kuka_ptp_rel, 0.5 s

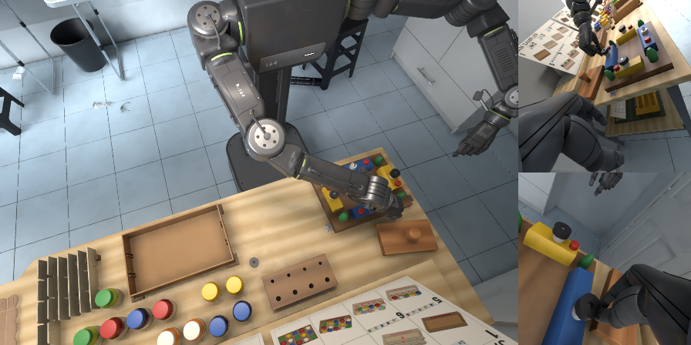R joints 68 -3 -89 50 85 -43 -23, 563 147 39, 1 -1 -100, 33 94 0, 0, tips 10 34 105, 14 41 105, 6 37 61, -8 34 54, -18 33 49. L joints 79 76 -104 72 137 -56 -85, 473 466 75, 0 0 -100, -51 86 0, 26, tips 13 -12 105, 13 -65 105, 5 -37 62, -8 -33 55, -18 -33 50. Torso joints 678. Base. Camera 695 -289 845, -42 14 -90, 33 94 -1

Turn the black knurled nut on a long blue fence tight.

R: PTP_REL {A1 1.31, A2 1.72, A3 -4.26, A4 7.71, A5 -18.24, A6 1.34, A7 32.78}
R: SET_thumb({thumb_x 6.5, thumb_y 39.5, thumb_z -29.7})
R: SET_index({index_x 10.4, index_y -37.9, index_z -35.3})
R: SET_middle({middle_x 0.0, middle_y 0.1, middle_z -3.2})
R: SET_ring({ring_x 0.0, ring_y 0.2, ring_z -2.2})
R: SET_little({little_x 0.0, little_y 1.5, little_z -2.7})
L: PTP_REL {A1 0.12, A2 0.26, A3 -0.02, A4 0.43, A5 -0.18, A6 0.12, A7 0.17}
